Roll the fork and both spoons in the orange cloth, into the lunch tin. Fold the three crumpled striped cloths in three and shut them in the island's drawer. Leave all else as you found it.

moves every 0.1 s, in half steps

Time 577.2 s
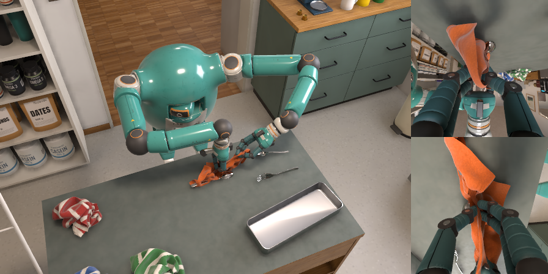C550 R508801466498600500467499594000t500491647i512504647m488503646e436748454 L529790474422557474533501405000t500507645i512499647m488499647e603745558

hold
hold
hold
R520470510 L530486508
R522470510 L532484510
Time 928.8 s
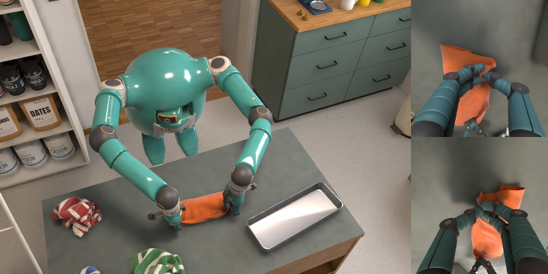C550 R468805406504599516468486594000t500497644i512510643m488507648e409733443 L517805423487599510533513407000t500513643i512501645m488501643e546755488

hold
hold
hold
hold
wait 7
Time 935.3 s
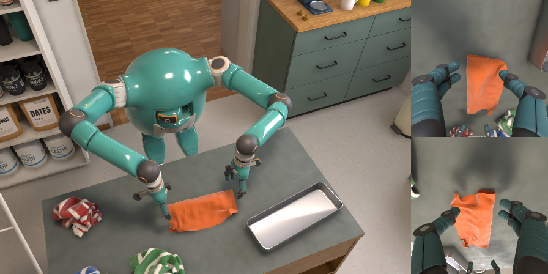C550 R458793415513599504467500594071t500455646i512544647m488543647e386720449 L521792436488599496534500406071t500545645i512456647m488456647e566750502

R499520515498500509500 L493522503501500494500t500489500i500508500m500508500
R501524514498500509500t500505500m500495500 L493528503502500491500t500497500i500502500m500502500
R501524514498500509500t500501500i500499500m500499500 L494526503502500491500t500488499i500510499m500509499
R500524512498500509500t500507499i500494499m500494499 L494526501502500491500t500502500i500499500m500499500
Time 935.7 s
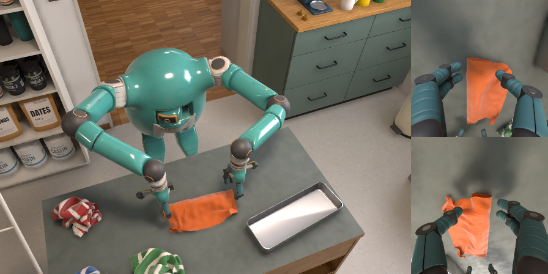C550 R458798418506600502467500594062t500460646i512540647m488539647e389720448 L520798437494600497533500406056t500536645i512463646m488463646e564752501

R502524508498500509500t500502500i500497500m500498500 L494526501503500493500i500499500m500499500
R503526506497500507500t500509498i500493499m500493499 L496528501503500493500
R503528506497500505500t500498500i500501500m500501500 L496528501
R501526504499500504500i500501500 L496526501501500496500
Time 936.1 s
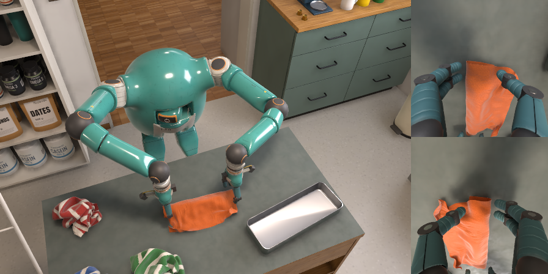C550 R458804420502600500467500594053t500465645i512535646m488535646e392721448 L519804437498600499533500406062t500540645i512461646m488461647e563754499

R500524502499500504500t500496501 L498524500501500496500
R502516502 L498516500
hold
R500500500
hold
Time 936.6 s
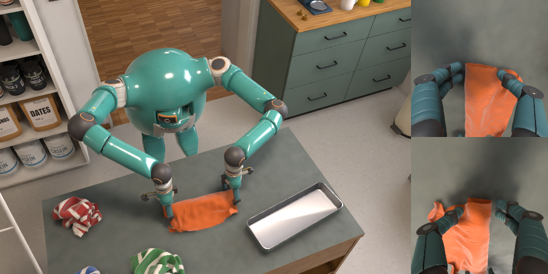C550 R458806420500600500467500594057t500462645i512536646m488537646e394722447 L519807437499600499533500406063t500540645i512461646m488461647e562756499

hold
hold
hold
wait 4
R500502500 L500502500
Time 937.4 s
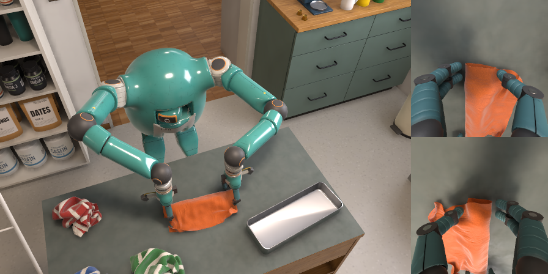C550 R458806420500600500467500594057t500462645i512536646m488537646e394722447 L519807437499600499533500406063t500540645i512461646m488461647e562756499

hold
R500502500 L500504500
R500502500 L500504500
L500504500
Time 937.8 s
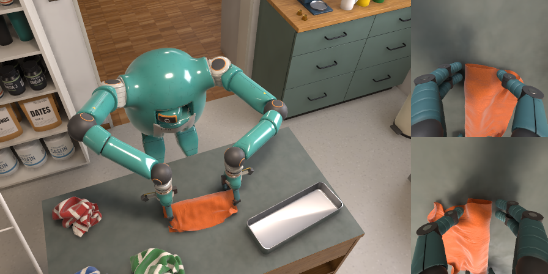C550 R458807420500600500467500594057t500462645i512536646m488537646e394722447 L519808437499600500533500406063t500540645i512461646m488461647e562756499

R500502500
hold
hold
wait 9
R500504500 L498502498502502498500
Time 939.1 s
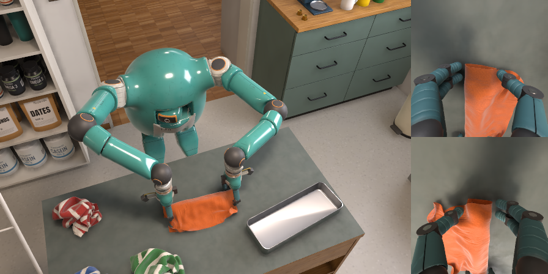C550 R458807420500600500467500594057t500462645i512536646m488537646e394722447 L519808437499600499533500406063t500540645i512461646m488461647e562756499

R502506502
R502506502500500502500 L498502498
hold
hold
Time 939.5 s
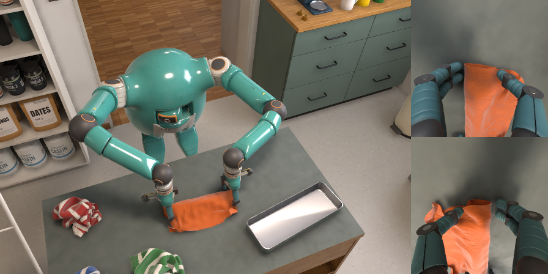C550 R458808420499600500467500594057t500462645i512536646m488537646e394723447 L519808437500600500533500405063t500540645i512461646m488461647e561756498

hold
Rt500504500i500496500m500496500 Lt500496500i500504500m500504500
Rt500505500i500495500 Lt500495500i500505500m500505500
Rt500505500i500495500m500495500 Lt500495500i500505500
Rt500505500i500495500m500496500 Lt500495500i500505500m500505500
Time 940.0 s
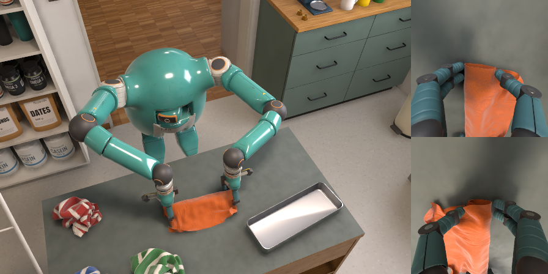C550 R459808420500600500467500594050t500465646i512532647m488533646e395723447 L518808437500600500533500405055t500536646i512465646m488464647e561756498

Rt500505500i500495500m500496500 Lt500495500i500505500m500505500
Rt500505500i500495500m500496500 Lt500495500i500505500m500505500
Rt500505500i500495500m500496500 Lt500495500i500505500m500505500
Rt500506500i500495500m500496500 Lt500495500i500505500m500505500
